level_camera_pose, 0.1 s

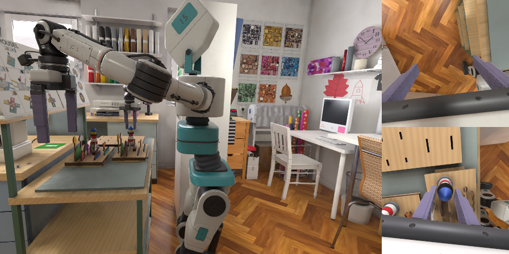R -391 252 1374, 1 100 8, 99 0 -11, 42. L -362 128 573, 0 100 0, -4 0 100, 128. Base. Camera 416, 1 17 99, 100 -4 0
R402563593501600508599500489042 L410532393500600500496500600128 B500500500

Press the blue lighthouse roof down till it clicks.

R402561593
